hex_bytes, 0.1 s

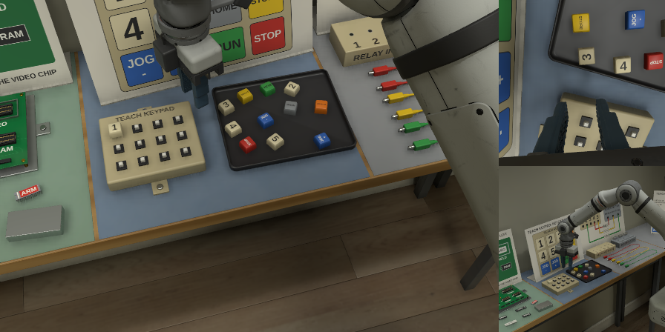R -94 617 572, 0 100 0, 56 1 -83, 29. Camera 685, -1 82 57, 100 2 0

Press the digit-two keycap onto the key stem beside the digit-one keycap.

92986A8087FF7FE737BC8
